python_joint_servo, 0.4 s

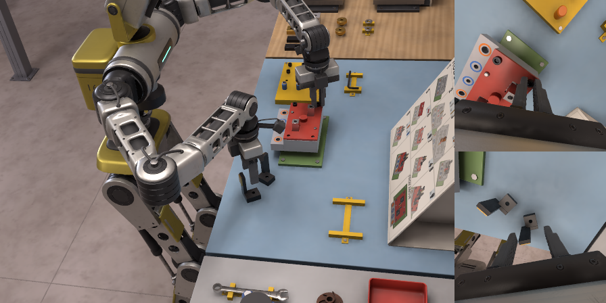R joints 86 56 -89 125 -93 90 39, 355 -195 970, 0 0 -100, 51 -86 0, 50. L joints 97 26 -102 85 -83 82 -7, 493 106 971, 0 1 -100, 91 42 0, 12. Torso joints 437. Base. Camera 670 -1291 2017, -24 72 -65, 97 22 -12
right.servo_j([1.510, 0.974, -1.547, 2.181, -1.615, 1.570, 0.676])
right.gripper.move(0.050)
left.servo_j([1.690, 0.457, -1.783, 1.489, -1.455, 1.428, -0.121])
left.gripper.move(0.012)
torso.move(0.437)
base.move(0.000, 0.000, 0.000)

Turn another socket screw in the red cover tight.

left.servo_j([1.660, 0.461, -1.739, 1.490, -1.488, 1.456, -1.086])
left.gripper.move(0.000)
